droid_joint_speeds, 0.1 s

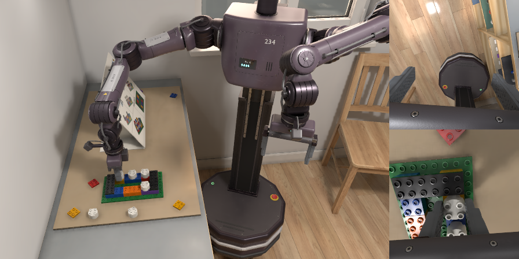R joints 68 60 -81 72 -76 -7 -13, 504 -425 853, 0 0 -100, -91 -41 0, 30. L joints 131 25 -125 95 -72 35 154, 510 142 1113, 0 0 -100, 0 -100 0, 110. Torso joints 768. Base. Camera 1220 86 1730, -75 -23 -62, -29 96 0

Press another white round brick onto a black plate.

[0.00, 0.01, 0.00, 0.02, 0.00, 0.00, 0.01, 0.58, 0.00, 0.01, 0.00, 0.02, 0.00, -0.01, 0.01, 0.00, 0.002, 0.000, 0.000, 0.00]
